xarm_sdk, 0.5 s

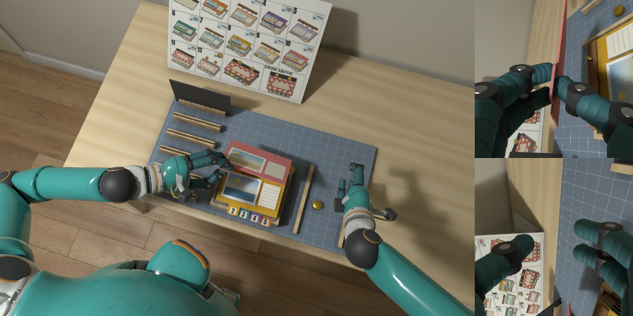R 466 -298 966, 76 11 -64, -63 -10 -77, 32, tips 0 -25 146, 12 24 147, -12 24 147. L 385 -15 1005, 53 -78 -35, -59 -4 -81, 0, tips 0 7 145, 12 -6 146, -12 -6 147. Base. Camera 164 -121 1839, 29 10 -95, 31 -95 0
right.set_servo_cartesian([465.9, -297.7, 965.9, -129.9, -0.5, -81.4])
right.set_gripper_position(216)
right.move_thumb(0.0, -25.0, 145.6)
right.move_index(11.5, 24.2, 146.9)
right.move_middle(-11.5, 23.9, 146.5)
left.set_servo_cartesian([384.8, -15.2, 1005.1, -113.4, -28.7, -134.1])
left.set_gripper_position(0)
left.move_thumb(0.0, 6.7, 144.5)
left.move_index(11.5, -6.3, 145.9)
left.move_middle(-11.5, -5.6, 146.6)
base.move(0.0, 0.0, 0.0)

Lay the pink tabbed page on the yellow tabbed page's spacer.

right.set_servo_cartesian([465.7, -297.5, 966.0, -129.9, -0.5, -81.4])
right.move_thumb(0.0, -25.3, 145.6)
right.move_index(11.5, 24.4, 146.8)
right.move_middle(-11.5, 24.1, 146.4)
left.set_servo_cartesian([349.1, -20.5, 954.6, -96.7, -12.3, -139.1])
left.move_thumb(0.0, -17.2, 129.9)
left.move_index(11.5, 13.2, 135.8)
left.move_middle(-11.5, 15.9, 135.3)
base.move(0.0, -0.2, 0.0)
